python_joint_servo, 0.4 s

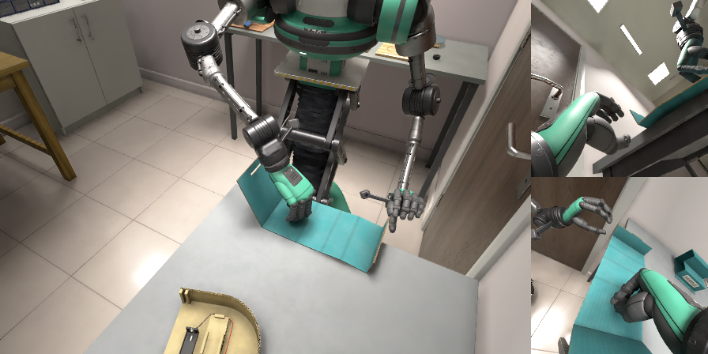R joints 78 10 -92 67 90 -47 -24, 516 108 816, -4 -5 -100, 25 97 -6, 0, tips 12 43 122, 23 47 125, 4 53 124, -13 51 122, -27 53 109. L joints -7 24 -9 67 24 77 1, 439 338 803, 100 0 5, 5 1 -100, 35, tips 15 -22 124, 21 -71 125, 4 -72 125, -13 -72 122, -28 -74 109. Torso joints 260. Base. Camera 1034 248 1405, -68 -29 -67, -40 92 1
right.servo_j([1.366, 0.179, -1.604, 1.162, 1.575, -0.824, -0.411])
right.gripper.move(0.000)
right.move_thumb(0.012, 0.043, 0.122)
right.move_index(0.023, 0.047, 0.125)
right.move_middle(0.004, 0.053, 0.124)
right.move_ring(-0.013, 0.051, 0.122)
right.move_little(-0.027, 0.053, 0.109)
left.servo_j([-0.128, 0.411, -0.150, 1.177, 0.420, 1.349, 0.020])
left.gripper.move(0.035)
left.move_thumb(0.015, -0.022, 0.124)
left.move_index(0.021, -0.071, 0.125)
left.move_middle(0.004, -0.072, 0.125)
left.move_ring(-0.013, -0.072, 0.122)
left.move_little(-0.028, -0.074, 0.109)
torso.move(0.260)
base.move(0.000, 0.000, 0.000)

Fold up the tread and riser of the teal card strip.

right.servo_j([1.358, 0.175, -1.608, 1.152, 1.575, -0.823, -0.418])
right.move_thumb(0.013, 0.044, 0.122)
right.move_index(0.023, 0.049, 0.125)
right.move_middle(0.005, 0.053, 0.125)
left.servo_j([0.005, 0.389, -0.167, 1.057, 0.408, 1.331, 0.036])
left.move_thumb(0.014, -0.022, 0.125)
